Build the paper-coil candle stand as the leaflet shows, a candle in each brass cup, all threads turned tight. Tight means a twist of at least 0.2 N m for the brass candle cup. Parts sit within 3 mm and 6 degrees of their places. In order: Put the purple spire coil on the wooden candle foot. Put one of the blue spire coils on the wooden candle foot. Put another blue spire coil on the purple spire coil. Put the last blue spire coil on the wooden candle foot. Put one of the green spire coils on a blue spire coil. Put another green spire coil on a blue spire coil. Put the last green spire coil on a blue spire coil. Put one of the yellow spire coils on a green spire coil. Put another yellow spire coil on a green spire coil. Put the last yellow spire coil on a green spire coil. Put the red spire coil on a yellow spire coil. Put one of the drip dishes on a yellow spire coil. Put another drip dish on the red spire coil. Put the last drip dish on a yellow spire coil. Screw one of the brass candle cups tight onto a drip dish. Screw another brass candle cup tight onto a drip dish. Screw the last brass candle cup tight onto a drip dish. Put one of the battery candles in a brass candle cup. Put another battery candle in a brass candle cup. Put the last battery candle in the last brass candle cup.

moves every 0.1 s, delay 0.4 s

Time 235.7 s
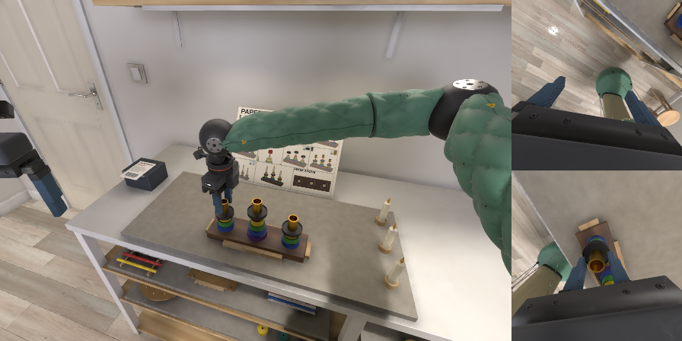C534 R479619381500600500538500593039e602542361 L407570323500600500600500503110e308543252

hold
hold
hold
hold
hold
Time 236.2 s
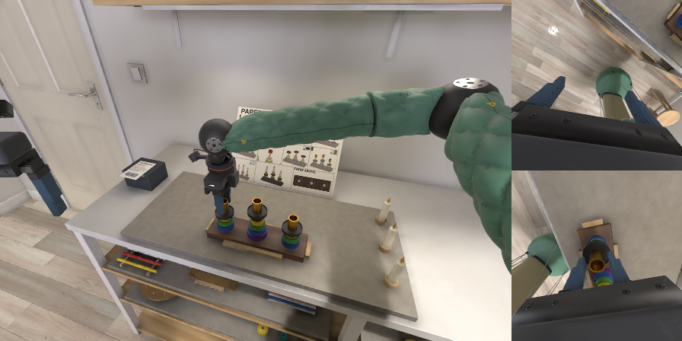C534 R479619381500600500528500596039e602541361 L407570323500600500600500503110e308543252

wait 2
R501498499500523500500
R501499499500547500500e496498501
R501499499500556500500
R501499499500554500500
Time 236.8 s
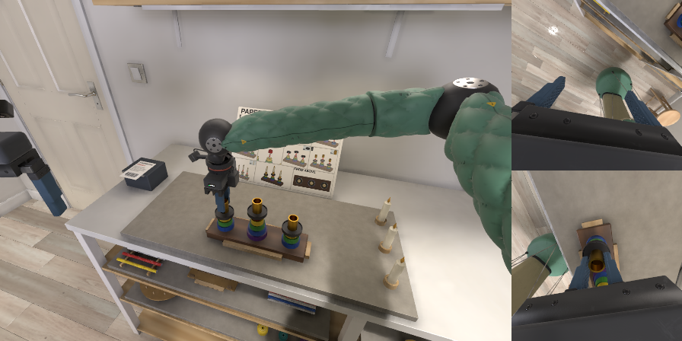C534 R479619381500600500528500596026e602541361 L407570323500600500600500503110e308543252

R501499499500555501500e495497501
R501498499500554501500
R501498499500554500500
R501498499500555500500e494496501
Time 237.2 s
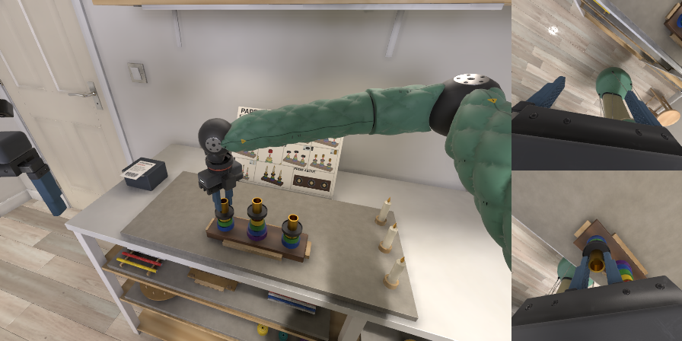C534 R479619381500600500574500567026e601539361 L407570323500600500600500503110e308543252

R501498499500556501500
R501499499500555500500e494495501
R501499499500554500500
R500499499500556501500e493495501
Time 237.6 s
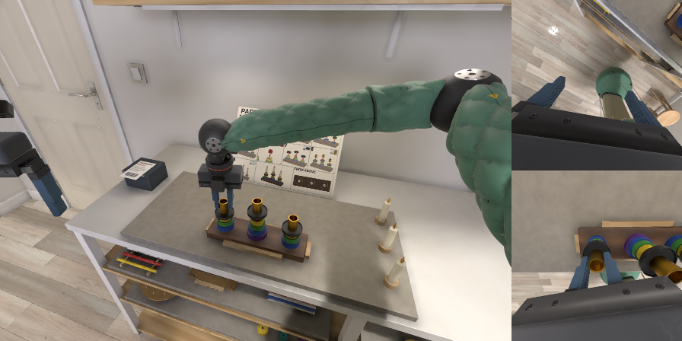C534 R479619381500600500598500480026e601537361 L407570323500600500600500503110e308543252

R501499499500556500500
R501499499500555500500
R501499499500555500500e494494500
R501499499500555500500
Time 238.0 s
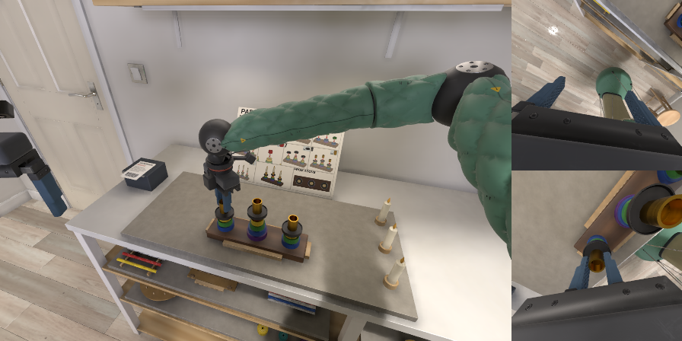C534 R479620381500600500551500414026e600534361 L407570323500600500600500503110e308543252

R501498499500556500500
R501498499500555500500e492491500
R501498499500554500500
R501498499500554500500
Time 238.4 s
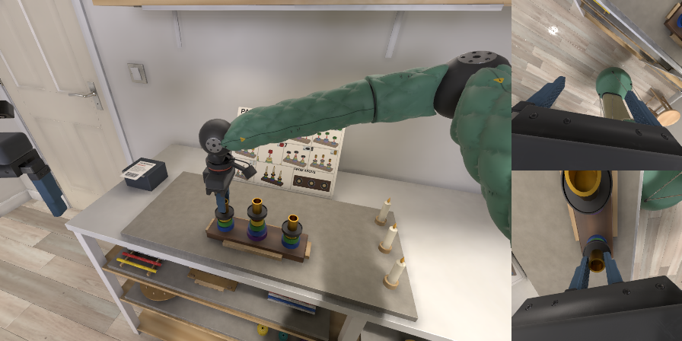C534 R479619381500600500470500405026e599529360 L407570323500600500600500503110e308543252

R501498499500554500500e492492500
R501498499500554500500
R501498499500555500500e491489499
R501498499500555500500
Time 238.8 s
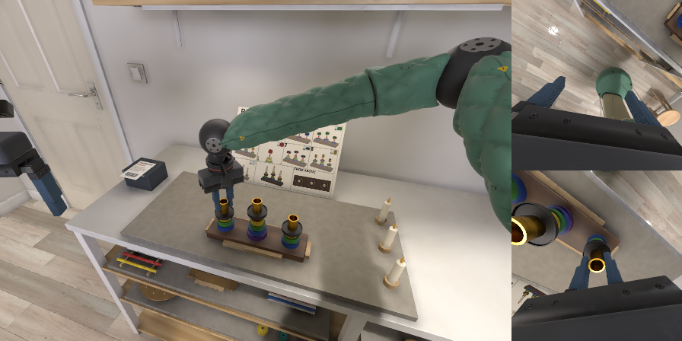C534 R479619381500600500409500459026e597524359 L407570323500600500600500503110e308543252

R501498499500555500500
R501498499500554500500e489489499
R501498499500555500500
R501498499500552500500
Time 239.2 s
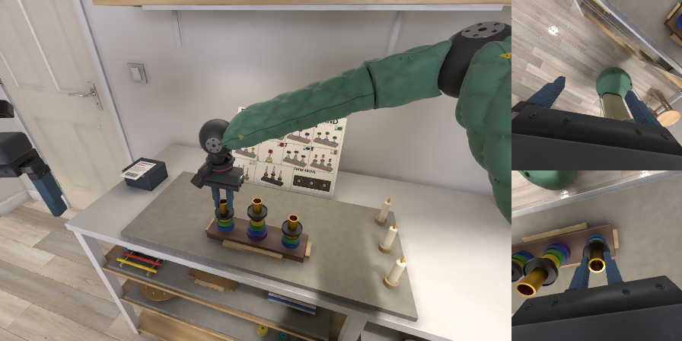C534 R479619381500600500408500540026e595519358 L407570323500600500600500503110e308543252

R501498499500531500500
hold
hold
hold
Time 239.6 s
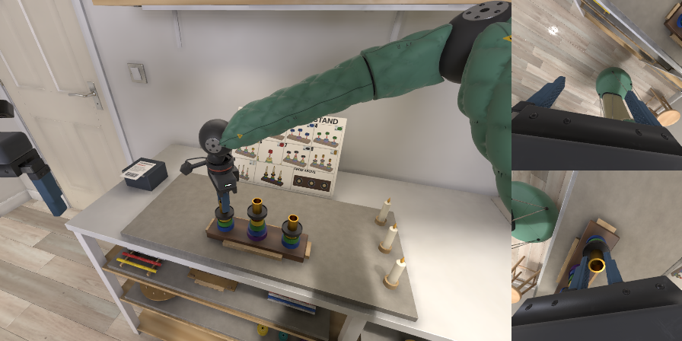C534 R479620381500600500467500594026e592512357 L407570323500600500600500503110e308543252

R501498499500500500513
hold
hold
R501499499
R501499499500488501500
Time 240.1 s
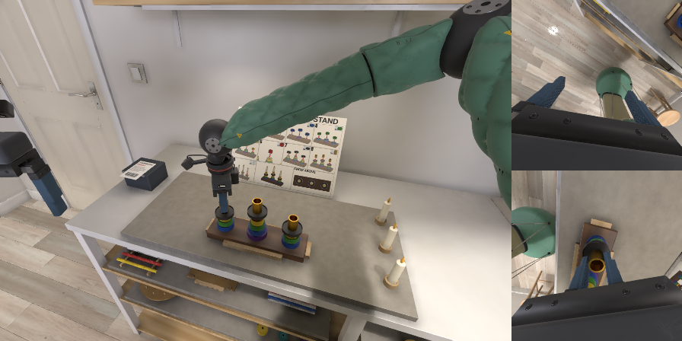C534 R479620381500600500485500599026e591510356 L407570323500600500600500503110e308543252

R501499499500466501500e501513505
R501499499500450500500
R501498499501446500500
R501499499501445500500
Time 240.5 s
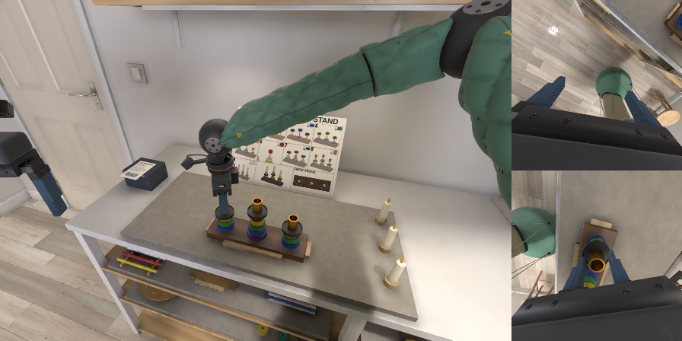C534 R479619381500600500485500599039e591510356 L407570323500600500600500503110e308543252

R501499499500446500500
R501499499500444500500e501517505
R501499499500445500500
R501498499501445500500
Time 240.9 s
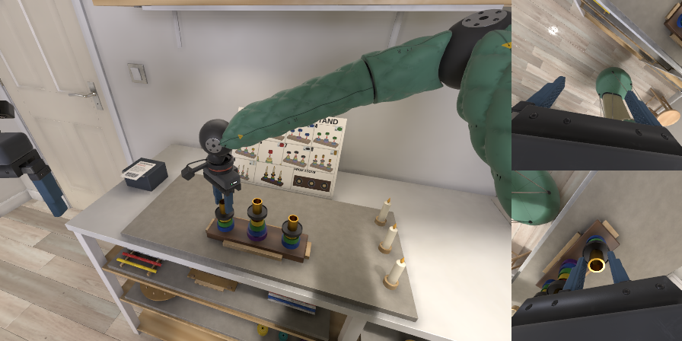C534 R479620381499600500427500569039e594516357 L407570323500600500600500503110e308543252

R501499499500444500500e502515504
R501499499500446500500
R501498499500445501500
R501499499500445500500e500515504
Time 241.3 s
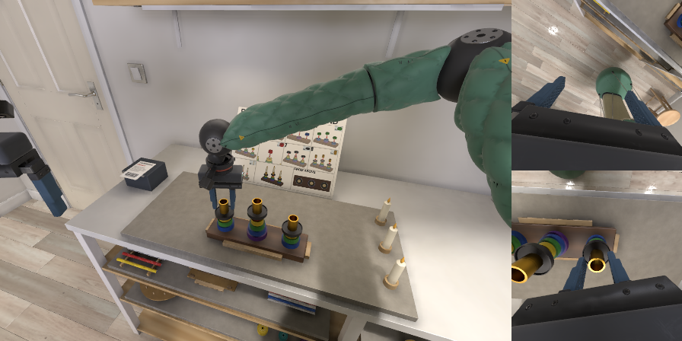C534 R479620381500600500400500494039e596522359 L407570323500600500600500503110e308543252

R501499499500445500500
R500498499500446500500e499511503
R501499499500445500500
R501499499500445501500
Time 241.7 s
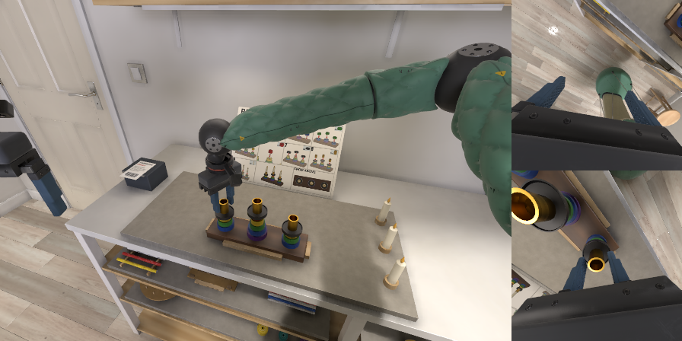C534 R479619381500600500438500421039e599527360 L407570323500600500600500503110e308543252

R501499499500446501500e499512503
R502499499501446500500
R501498498501444500500
R501499498500444500500e497512503
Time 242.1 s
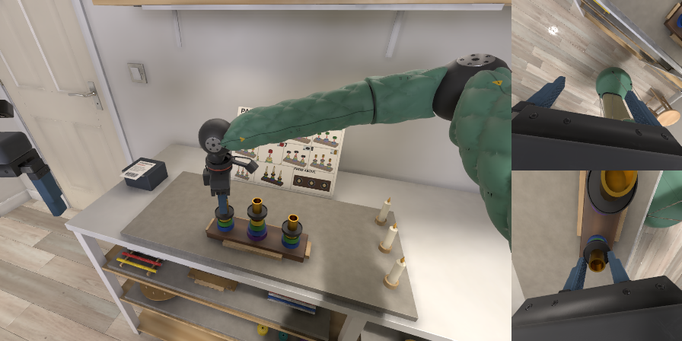C534 R479619381500600500517500402039e599531360 L407570323500600500600500503110e308543252

R501498500500446500500
R501499500500446500500e498508502
R501499499500445500500
R501498499500445500500
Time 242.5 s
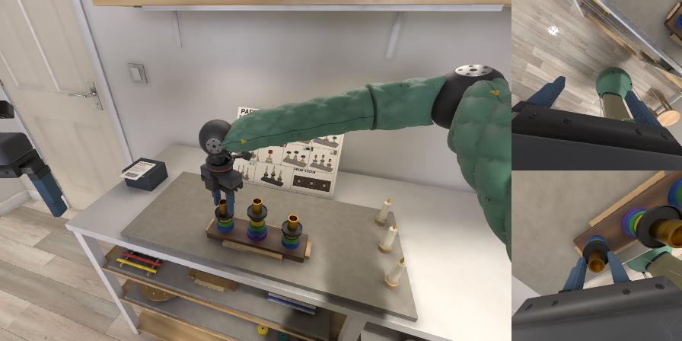C534 R479620381500600500585500447039e601536361 L407570323500600500600500503110e308543252

R501498499500444500500e499509502
R501499499500446500500
R501499499501444500500
R501499499501458500500e497508502
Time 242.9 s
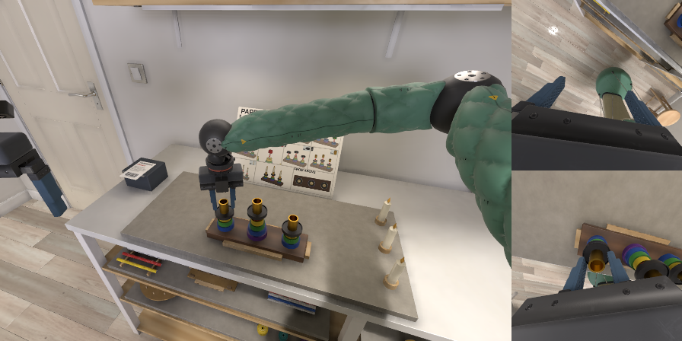C534 R479620381500600500597500526039e601538361 L407570323500600500600500503110e308543252

R501498499500480500500
hold
hold
R501499499500500500460
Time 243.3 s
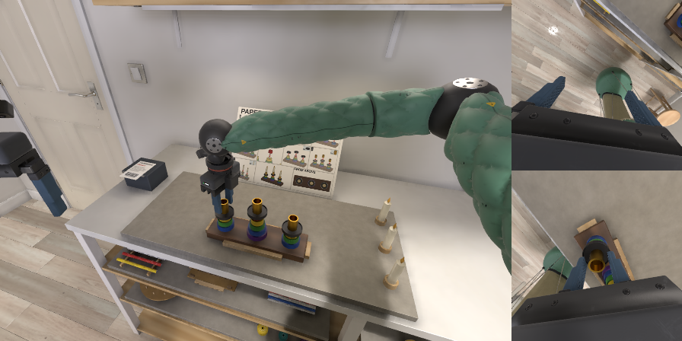C534 R479620381500600500545500589039e602542361 L407570323500600500600500503110e308543252

hold
hold
hold
hold
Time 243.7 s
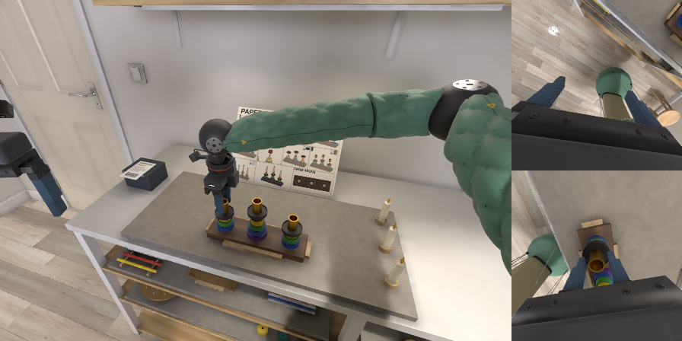C534 R479619381500600500528500596039e602542361 L407570323500600500600500503110e308543252

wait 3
R501499499
hold
hold
R501500499500523500500
R501500499500546500500e496497501
R501500499500554500500
R501500499500556500500
R501500499500555500500e495497501
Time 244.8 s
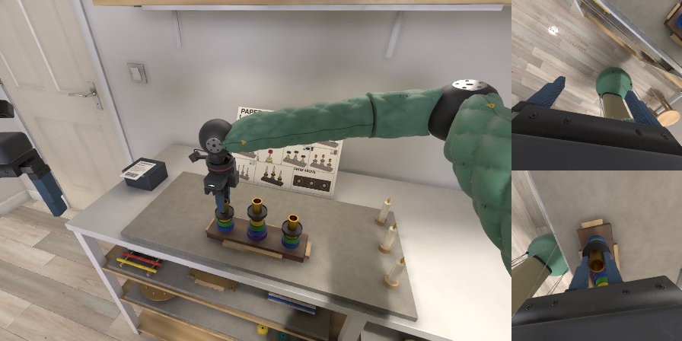C534 R479619381500600500528500596026e602542361 L407570323500600500600500503110e308543252

R501500499500555500500
R501500499500556500500
R501500499500555500500e495496501
R501500499500556500500
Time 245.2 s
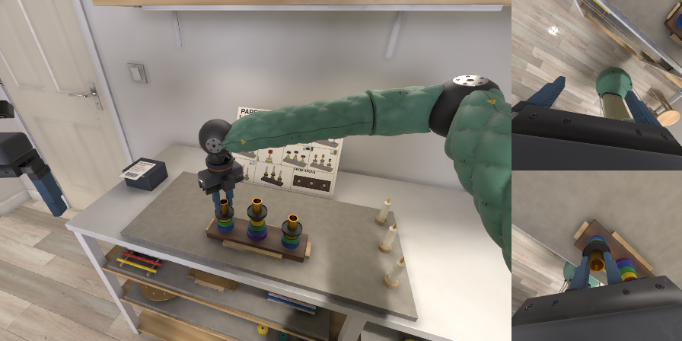C534 R479620381500600500587500550026e601540361 L407570323500600500600500503110e308543252

R501500499500555500500
R501500499500554500500e494496501
R501500499500554500500
R501500499500554500500e493496501
